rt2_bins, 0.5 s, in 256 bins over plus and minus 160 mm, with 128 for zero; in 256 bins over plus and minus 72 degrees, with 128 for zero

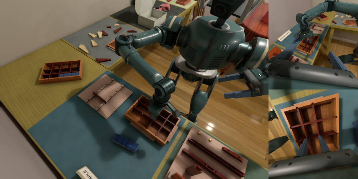R 472 -99 55, 0 0 -100, 99 -16 0, 36. L 344 101 257, 29 -82 -50, -94 -15 -29, 110. Base. Camera 809 -58 655, -55 -27 -79, -48 88 3

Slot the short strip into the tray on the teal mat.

0 136 67 156 141 125 128 209 128 128 128 128 128 128 0 128 128 128
